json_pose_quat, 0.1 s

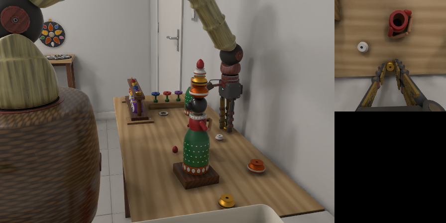R 684 250 23, 3 0 -100, -2 100 0, 27. Camera 238 -721 450, 19 92 -34, 98 -20 1
{"arm": {"position": [0.684, 0.250, 0.023], "rotation": [0.016, -0.011, 1.000, 0.001], "gripper": 0.027}}

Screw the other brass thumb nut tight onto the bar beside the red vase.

{"arm": {"position": [0.684, 0.250, 0.027], "rotation": [0.015, -0.013, 1.000, 0.000], "gripper": 0.021}}
